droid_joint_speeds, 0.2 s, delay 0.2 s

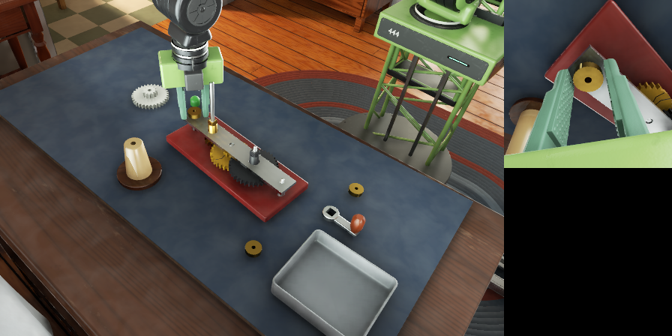R joints 7 44 94 0 42 -65, 906 -109 68, 0 0 -100, -85 53 0, 33. Torso joints 583. Camera 1302 413 606, -51 -46 -73, -71 71 5

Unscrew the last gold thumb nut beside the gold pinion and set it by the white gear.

[0.00, 0.00, 0.00, -0.01, 0.00, -1.03, 0.76, 0.000]
